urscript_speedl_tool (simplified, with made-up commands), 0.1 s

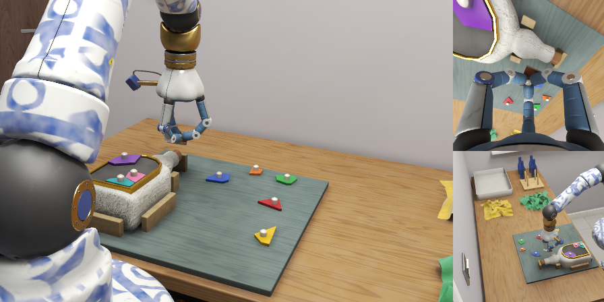R -78 348 939, 0 100 0, 49 -1 87, 7, tips 0 -12 132, 10 6 132, -10 6 131. Base. Camera 456, 2 36 93, 100 -5 0

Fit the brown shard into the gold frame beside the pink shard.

speedl(in_tool([0.022, -0.156, -0.038, 0.03, 0.00, -1.87]), a=5)
rq_move(255)
set_thumb([0.000, 0.000, 0.000])
set_index([0.000, 0.000, 0.000])
set_middle([0.000, 0.000, 0.000])
set_base([0.000, 0.000, 0.00])
